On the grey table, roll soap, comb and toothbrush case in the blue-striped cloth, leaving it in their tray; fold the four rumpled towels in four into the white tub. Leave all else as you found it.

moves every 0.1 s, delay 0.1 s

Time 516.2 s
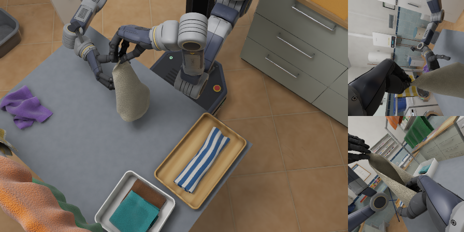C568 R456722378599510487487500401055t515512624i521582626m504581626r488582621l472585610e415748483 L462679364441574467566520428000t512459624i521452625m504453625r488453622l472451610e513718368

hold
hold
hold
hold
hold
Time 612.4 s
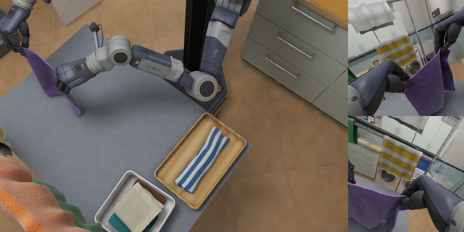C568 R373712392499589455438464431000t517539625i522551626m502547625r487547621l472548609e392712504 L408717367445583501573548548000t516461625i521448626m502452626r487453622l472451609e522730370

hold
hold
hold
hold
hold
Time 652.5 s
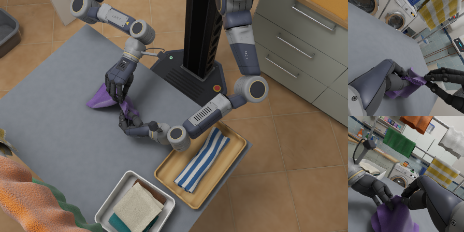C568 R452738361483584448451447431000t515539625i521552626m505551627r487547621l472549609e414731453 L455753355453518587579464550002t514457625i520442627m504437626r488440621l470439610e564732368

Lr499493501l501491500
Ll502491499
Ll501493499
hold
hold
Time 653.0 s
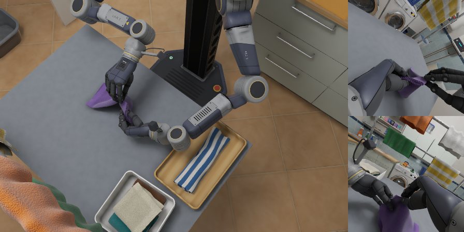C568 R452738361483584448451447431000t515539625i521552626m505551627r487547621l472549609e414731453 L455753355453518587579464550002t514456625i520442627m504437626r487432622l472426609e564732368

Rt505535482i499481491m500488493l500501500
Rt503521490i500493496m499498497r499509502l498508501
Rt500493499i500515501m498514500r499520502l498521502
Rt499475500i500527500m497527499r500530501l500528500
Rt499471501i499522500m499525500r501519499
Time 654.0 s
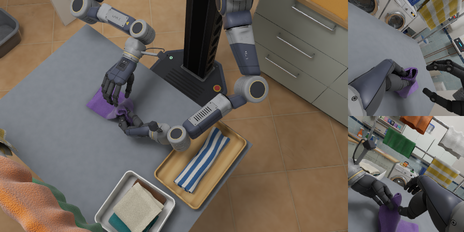C568 R452738361483584448451447431051t515514624i521580625m504580625r488580622l472582609e414731453 L455753355453518587579463550002t514456625i520442627m504437626r487432622l472425609e564732368

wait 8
R498491507500499499500
R496484511501498498500
R496488509 Le495507503
Le492516509
R500499501 Le489519511
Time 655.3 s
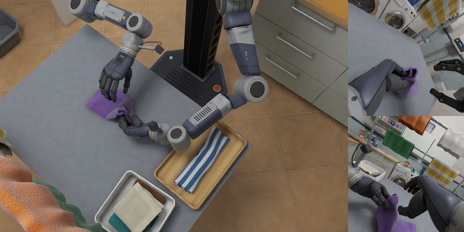C568 R451734363486585449451449430050t515515624i521580625m504580625r488580622l472582609e412730454 L455753355453518587579464550002t514456625i520442627m504437626r487432622l472425609e564733369

Le488518511
Le487517511
Le486517511
Le485515511
R498495505501499499500 Le487512509
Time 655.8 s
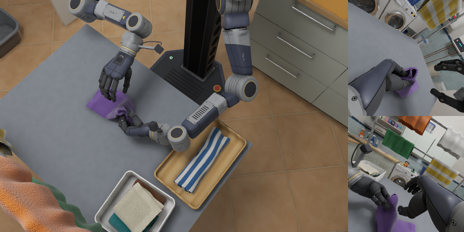C568 R451734363486585449451449430050t515515624i521580625m504580625r488580622l472582609e412730454 L455753355453518587579463550002t514456625i520442627m504437626r487432622l472425609e558743376

R495487511501498498500 L500498501499500500500
R491482516501496497500e487493512 L500495501496499500500e497503503
R487484520502494498500 L501490501492498500500
R483489523502493499500 L502486501489498500500
R481493523501493500500 L502482500486498500500
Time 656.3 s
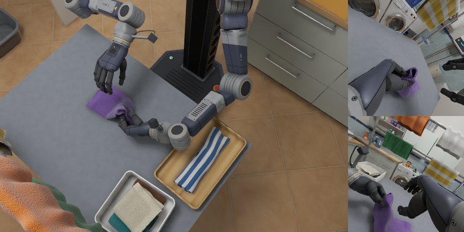C568 R448728369491586450454452425050t515515624i521580625m504580625r488580622l472582609e407728459 L455752355452523585578466553002t514456625i520442627m504437626r487432622l472425609e555747379

R481497522501492501500e485502538 L502480500484497500500
R481500521501492501500e486501541 L503480500484497500500
R481501521501492501500 L503480500484497500500
R482501521501492501500 L503480500483497500500
R482500520500492501500 L502480500484497500500
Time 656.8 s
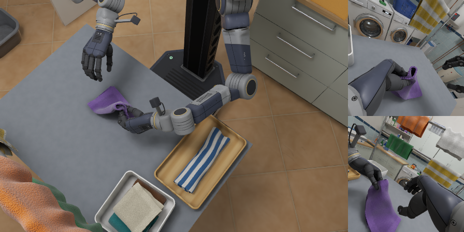C568 R437726381497587451466453419050t515515624i521580625m504580625r488580622l472582609e400729480 L456742354448546572574483565001t514455625i520441628m504437626r487432622l472425609e560745378

R482500519500493501500e496497539 L503480499484497499500
R485501517500493501500e497494535 L504480498484496499500
R487501515500494501500 L504479497484496498500
R489501512500495501500 L505478495484496496500
R492501509500495501500 L506478494485496495500e505479485
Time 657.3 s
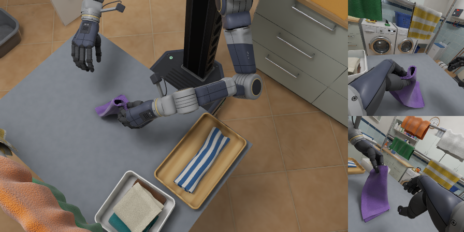C568 R428727390502587451478453415050t515515624i521580625m504580625r488580622l472582609e398728500 L457733352445566551570502572001t515455625i520441628m504436626r487432622l472425609e563741375

R494501506500496501500 L506479493486496494500
R497501504500497500500 L507478492486496493500
R498501503499498500500 L507477492486496493500
R499501503499498500500 L507478492486496492500
R499501502500498500500 L507478492486496492500
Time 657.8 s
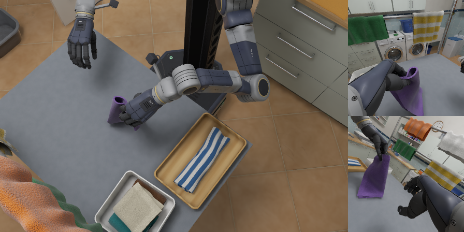C568 R425728393504587451484452414050t515515624i521580625m504580625r488580622l472582609e398727508 L461721346451583526565514575001t515454625i520440628m504436626r487432622l472425609e565729367

R499501502500498500500 L507478491486496492500
R500501502499498500500 L507478491486496492500e500472488
R499501502499498500500 L507478491486496492500e500470489
R499501502499498500500 L507479492486496492500
R499501502499497500500 L507479492486496492500
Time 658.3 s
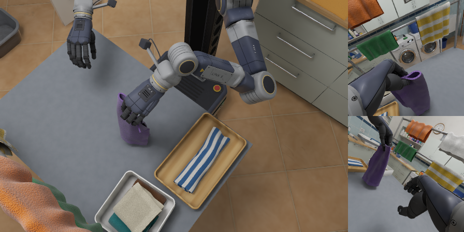C568 R425729394506586450488451414050t515515624i521580625m504580625r488580622l472582609e399726511 L465710340464593499562524575001t515454624i520440628m504436626r487432622l472425609e565714360

R499502502 L507480491486496493500
R499501502499498500500 L507481492487496493500
L505485494490497495500
L503492498495498497500
L501498500
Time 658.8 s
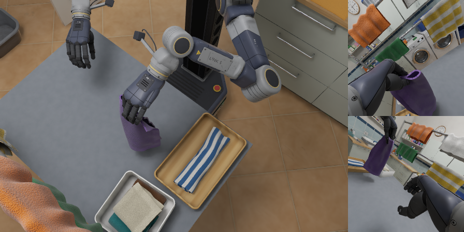C568 R424729394508586449491450414050t515515624i521580625m504580625r488580622l472582609e399726513 L469700334478594475560534572001t515454624i520440628m504436627r487432622l472425609e563702357

hold
hold
hold
hold
R501500501 L502500501
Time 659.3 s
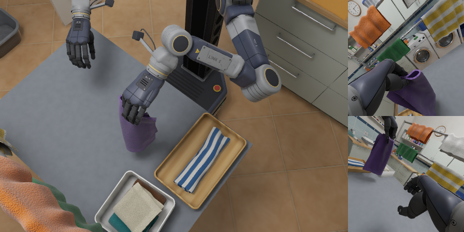C568 R424729394508586449491450414050t515515624i521580625m504580625r488580622l472582609e399726513 L469700334479594474560534572001t515454624i520440628m504436627r487432622l472425609e563701357

hold
R502500501
hold
hold
hold
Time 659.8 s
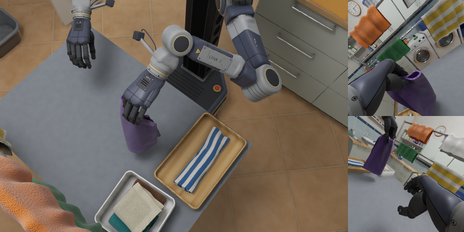C568 R424730394508586449491450414050t515515624i521580625m504580625r488580622l472582609e400726513 L469700334479594474560534572001t515454624i520440628m504436627r487432622l472425609e563701357

hold
hold
hold
hold
hold
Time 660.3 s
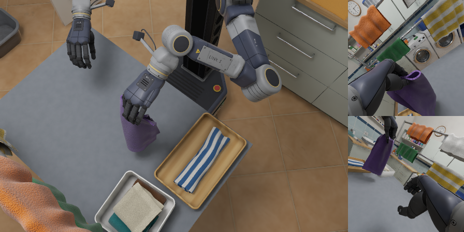C568 R424730394508586449491450414050t515515624i521580625m504580625r488580622l472582609e400726513 L469700334479594474560534572001t515454624i520440628m504436627r487432622l472425609e563701357

hold
hold
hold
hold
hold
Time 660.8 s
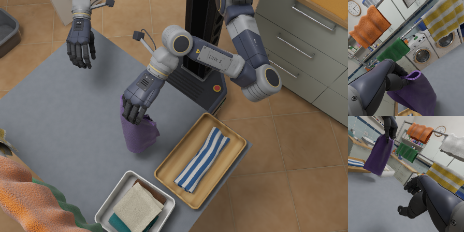C568 R424730394508586449491450414050t515515624i521580625m504580625r488580622l472582609e400726513 L469700334479594474560534572001t515454624i520440628m504436627r487432622l472425609e563701357

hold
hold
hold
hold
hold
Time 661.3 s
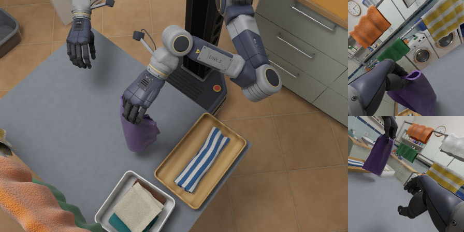C568 R424730394508586449491450414050t515515624i521580625m504580625r488580622l472582609e400726513 L469700334479594474560534572001t515454624i520440628m504436627r487432622l472425609e563701357

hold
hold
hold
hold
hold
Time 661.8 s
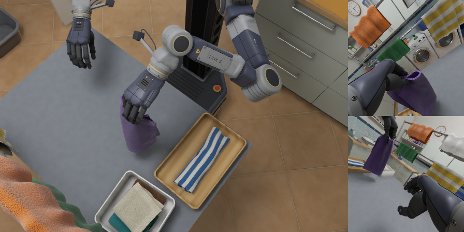C568 R424730394508586449491450414050t515515624i521580625m504580625r488580622l472582609e400726513 L469700334479594474560534572001t515454624i520440628m504436627r487432622l472425609e563701357

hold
L505498496500503500500
L509498489500507500500
L513497483500510500500e516507505
L516497480500511501500e517506506
L517496478500512501500
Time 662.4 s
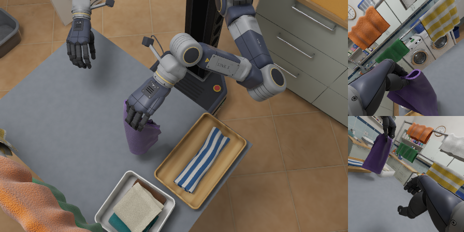C568 R424730394508586449491450414050t515515624i521580625m504580625r488580622l472582609e399726513 L473699328476594476568533565001t515454624i520440628m504436627r487432622l472425609e568703358

L517496478500512500500
L516496478500512500500
L516496478499512501500
L516497478499513500500
L516498478500513500500e500498500
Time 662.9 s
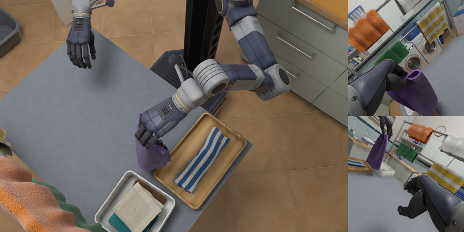C568 R424730394508586449491450414050t515515624i521580625m504580625r488580622l472582609e399726513 L482698316471594482581534548001t515454624i520440628m504436626r487432622l472425609e573707361

L512499481500512500500
L510500483499510500500
R500500501 L507501486499510500500
L506502486500510500500
L504503486500510500500
